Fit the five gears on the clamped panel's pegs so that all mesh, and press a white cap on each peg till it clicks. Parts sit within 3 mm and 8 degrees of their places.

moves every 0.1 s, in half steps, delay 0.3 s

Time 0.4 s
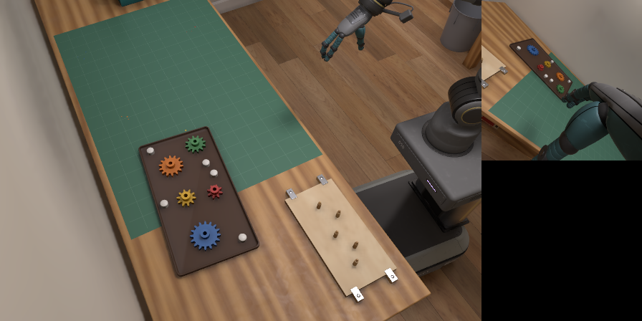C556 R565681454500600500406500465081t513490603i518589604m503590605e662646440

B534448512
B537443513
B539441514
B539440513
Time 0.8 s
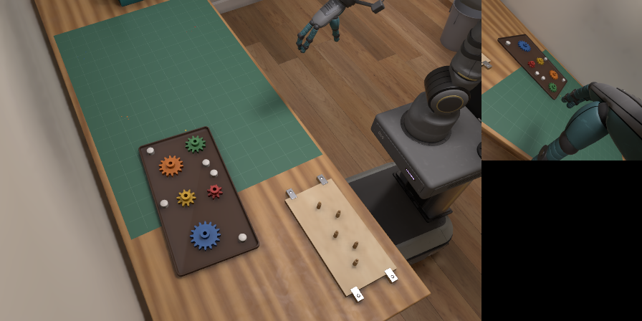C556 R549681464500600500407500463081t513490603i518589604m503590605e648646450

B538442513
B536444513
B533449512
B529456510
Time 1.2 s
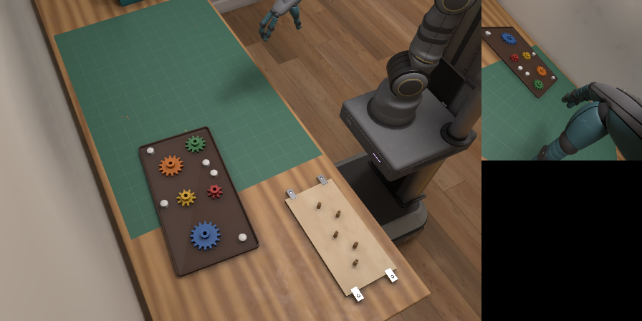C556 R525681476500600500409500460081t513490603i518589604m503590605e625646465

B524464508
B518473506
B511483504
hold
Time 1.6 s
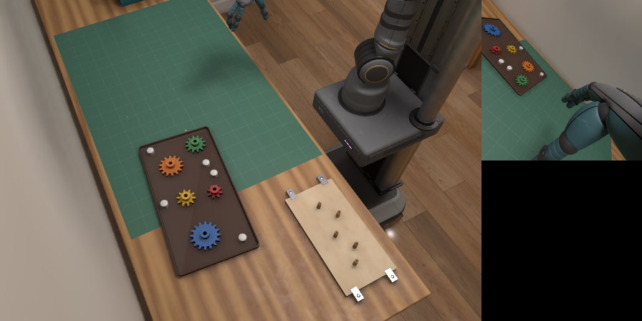C556 R505681486500600500410500457081t513490603i518589604m503590605e604646479

hold
hold
hold
hold
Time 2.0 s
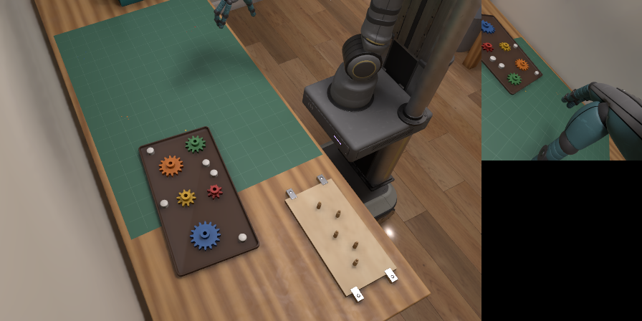C556 R499681488500600500410500456081t513490603i518589604m503590605e596646484

hold
Ri499500500m500493500
Ri497500500m500474495
Ri496500500m501455478
Ri496500500m502457461
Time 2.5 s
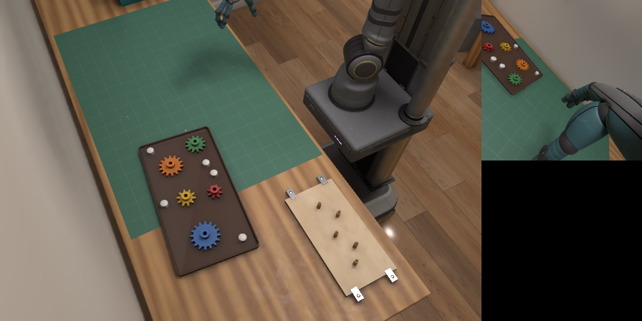C556 R499681488500600500410500456081t513490603i518589604m503590605e597646483

Rm501474464
Rm500492482
Rm501498492
hold
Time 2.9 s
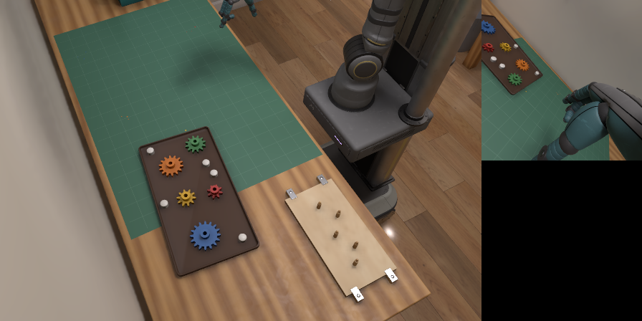C556 R499681488500600500410500456065t513490603i514589604m504545585e596646483

hold
R492500492498500502500m500500499
R477500474490504506500
R459502449480506514500
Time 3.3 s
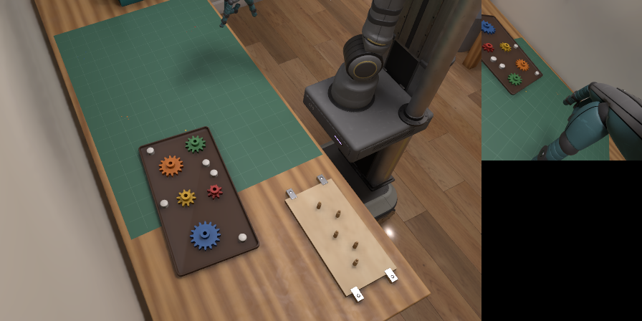C556 R499681488500600500410500456060t513489603i513588604m505537564e596646483

R438500419468512521500
R424500393457518527500
R415496372443528527500
R413498360432538525500e486500508
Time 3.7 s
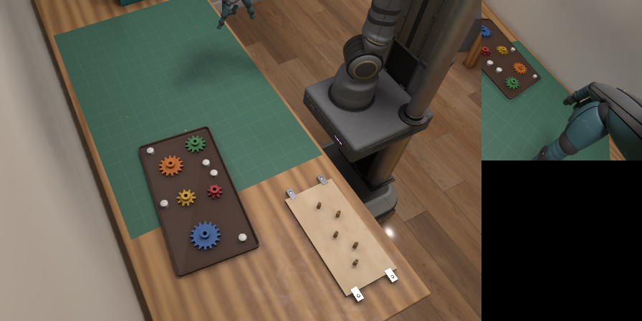C556 R498681486498600498410497457060t513489603i513588604m505536563e596646483

R417500358422548522500e484500508
R429510365418556516500e482500506
R444524383416566508500e482498500
R462544409420574498500e482498498
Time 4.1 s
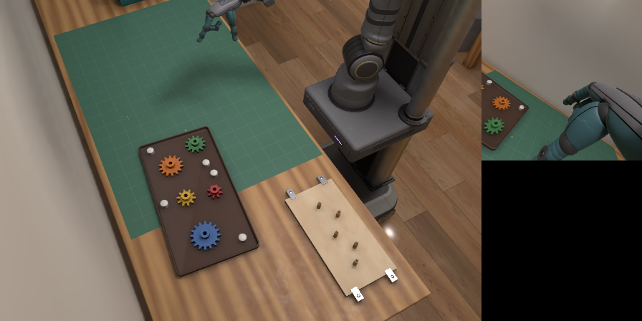C556 R484681465481594471407473473060t513489603i513588604m505536563e594646484

R483564434426580489500e482500496
R505580460436582483500e484500494
R526594481448580481500e486500492
R542598501462576479500
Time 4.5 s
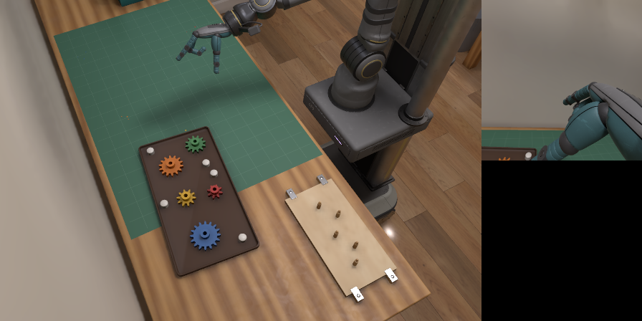C556 R473683445462573443408466519060t513489603i513588604m505536563e591646484

R550594513474568481500
R552582521484558482500
R546566521492546484500
R534544517496532490500
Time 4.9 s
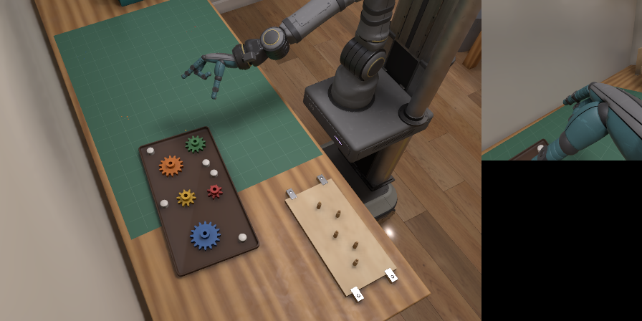C556 R474694439444559441421485560060t513489603i513588604m505536563e588646483

R520524510500518494500
hold
hold
hold
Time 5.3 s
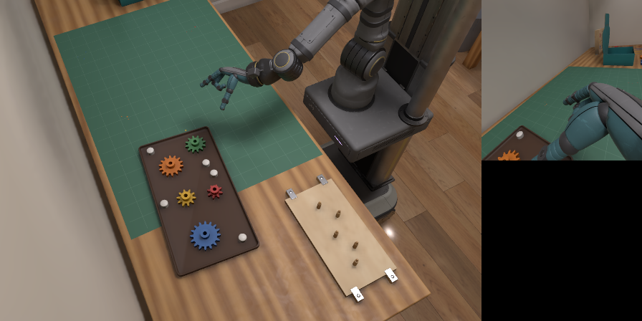C556 R483707443433560456445499583060t513489603i513588604m505536563e587646481

hold
hold
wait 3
R492516500t500504501i500496501
R488536498500498500500t500509501i500491501
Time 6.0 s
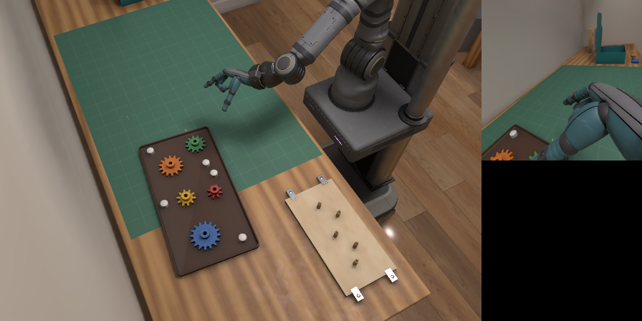C556 R484709444432560459448500585060t513489603i513588604m505536563e587646481

R478566494500496500500t500512501i500488501
R472586491t500513500i500492499
R466600487500496500500t500512500
R462606483t500512500i500495499e423526427
R460604479498496498500t500511500i500490500
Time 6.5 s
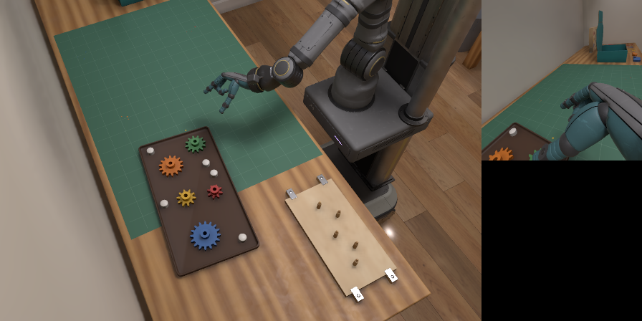C556 R483712443432560458447499585050t513496604i513579607m505536563e584646479

R460598479t500504500i500495500
R466578481t501514498i501485498m500500498
R474560487500500500500t500501500i500497500m500500499
R484536490t500506499i500492499
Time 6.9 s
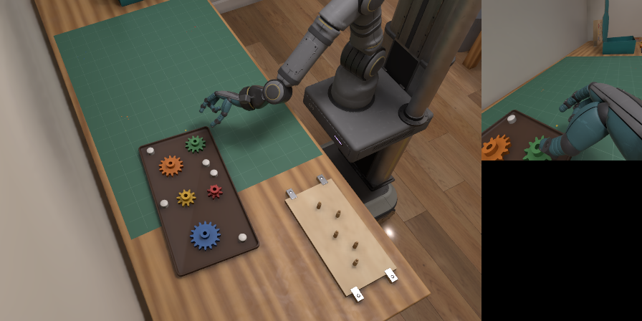C556 R477727441433560457446499584031t513510605i513571605m505536563e572649468

Rt499497501i499503501m500500501
hold
hold
hold
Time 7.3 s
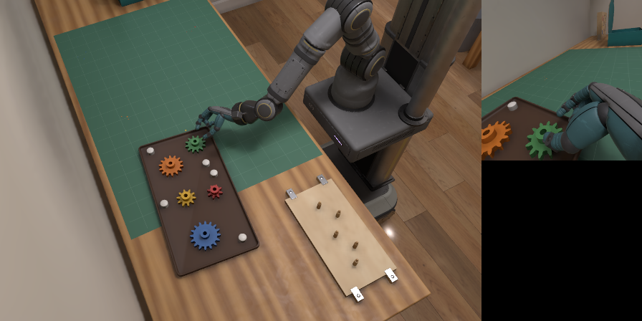C556 R472740438434561456445500584017t513519604i513560605m505537561e564655460

R488506494t500499500
R478514486
R474524485
R476526484
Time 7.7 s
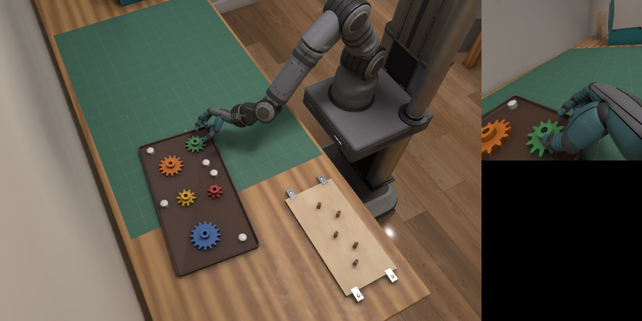C556 R472741437433561456445500584020t513516605i513562606m505536562e563655460

R484522490
R492516494
hold
hold
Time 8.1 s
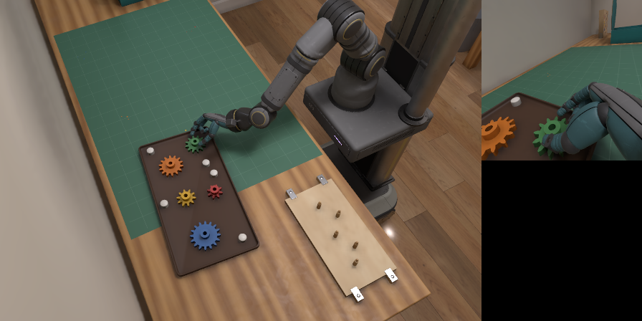C556 R468745435434561456445500584021t513516605i513562606m505537562e560658457

hold
Rt500504500i500495500
Rt500506500i500493500
Rt500506500i500493500
Rt500506500i500493500
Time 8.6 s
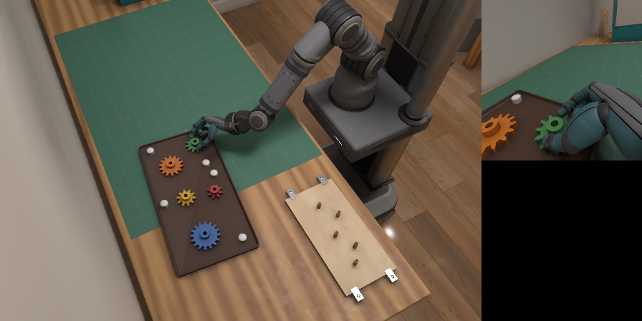C556 R467746434433561456445500584021t513516605i513562606m505537562e558660456

Rt500505500i501493500
Rt500502499i500496499
Rt500506498i501492497m500500499
Rt501511497i502489496m500500497
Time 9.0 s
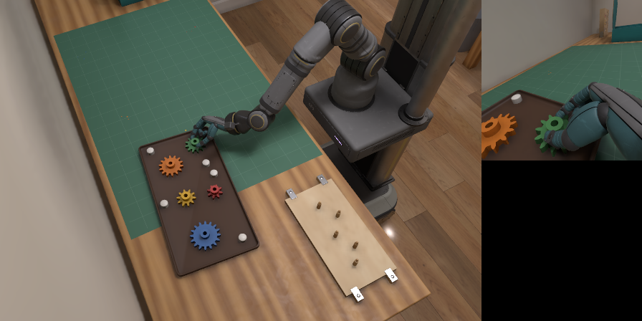C556 R467746434433561456445500584012t513522605i513555606m505537562e559660456

Rt501512497
Rt501513497i501489497m500500497
Ri501489497m500500497
hold
